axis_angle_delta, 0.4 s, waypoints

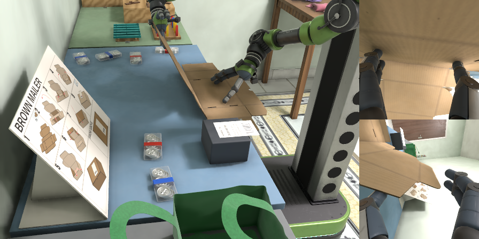R 593 -124 999, -7 100 -2, 0 2 100, 96, tips 0 -57 145, 12 56 146, -12 56 146. L 396 20 819, 73 -1 -68, -3 100 -5, 126, tips 0 75 145, 12 -75 146, -12 -74 147. Base. Camera 722 1138 1416, -13 -83 -54, -99 14 2

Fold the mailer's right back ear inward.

right position: -1.6 -1.6 -7.6; rotation: -0.69 -0.72 0.08 25.0; gripper: 9.5; thumb: 0.0 0.0 0.0
left position: 0.1 0.0 -0.6; rotation: -0.67 0.41 -0.61 0.9; gripper: 11.8; thumb: 0.0 -0.8 0.3; index: 0.0 1.2 0.4
base: 0.0 0.0 0.0
